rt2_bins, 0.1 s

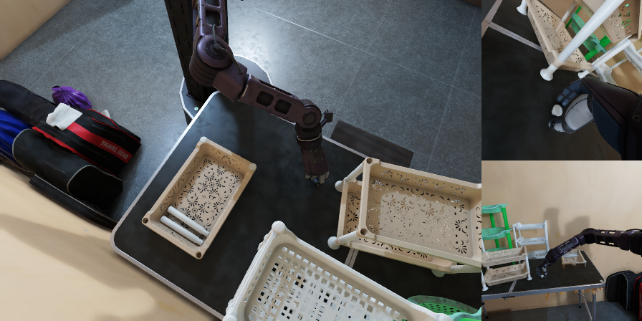R 565 -441 716, 4 -3 -100, 79 -61 5, 34, tips 13 16 105, 20 63 105, 5 63 105, -9 33 55, -18 33 50. Camera 506 -802 1475, -18 35 -92, 88 48 1

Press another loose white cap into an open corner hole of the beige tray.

0 128 128 128 128 128 128 191 128 128 128 128 128 128 128 128 128 128 128 128 128 128 128
